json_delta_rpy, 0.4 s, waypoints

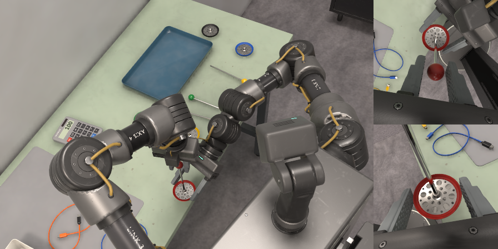R 392 -32 940, 4 84 -55, 100 -5 -1, 66. L 393 -29 1077, -1 -1 -100, -88 -48 1, 31. Camera -100 374 2199, 42 -38 -83, -75 -66 -7

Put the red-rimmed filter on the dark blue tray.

{"right": {"position": {"x": -0.2, "y": -0.2, "z": 0.5}, "grip": 0.51}, "left": {"position": {"x": -1.0, "y": 0.1, "z": 0.7}, "rotation": {"roll": 0.0, "pitch": 0.0, "yaw": 7.8}, "grip": 0.20}}
